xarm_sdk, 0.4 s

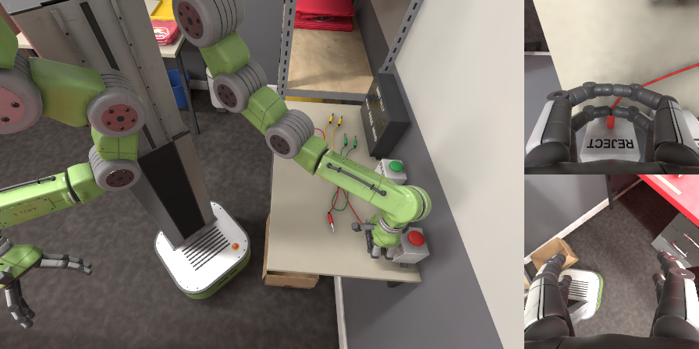R 193 -391 89, 59 14 -79, 15 -99 -7, 126, tips 18 -74 147, 18 74 147, -18 74 147, -18 -74 147. L 624 335 30, 7 8 -99, -71 71 1, 0, tips 18 6 127, 18 -4 127, -18 -9 130, -18 8 130. Base. Camera 602 -109 776, -42 39 -82, 65 76 2
right.set_servo_cartesian([193.5, -390.5, 88.9, -175.2, -37.2, 5.6])
right.set_gripper_position(850)
right.move_thumb(18.4, -73.8, 146.7)
right.move_index(18.4, 73.6, 146.7)
right.move_middle(-18.4, 73.6, 146.7)
right.move_ring(-18.4, -73.6, 146.7)
left.set_servo_cartesian([624.2, 335.5, 30.3, 179.6, 5.9, -135.1])
left.set_gripper_position(0)
left.move_thumb(18.2, 6.3, 126.8)
left.move_index(18.4, -4.5, 126.7)
left.move_middle(-18.4, -9.0, 129.7)
left.move_ring(-18.4, 8.3, 129.6)
base.move(0.0, 0.0, 0.0)

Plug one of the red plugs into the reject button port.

right.set_servo_cartesian([193.2, -390.9, 89.0, -175.1, -37.2, 5.5])
left.set_servo_cartesian([612.2, 353.9, 66.4, 179.7, 6.1, -135.0])
left.set_gripper_position(152)
left.move_thumb(18.2, 18.9, 131.9)
left.move_index(18.4, -19.5, 130.7)
left.move_middle(-18.4, -20.6, 131.0)
left.move_ring(-18.4, 20.5, 130.7)
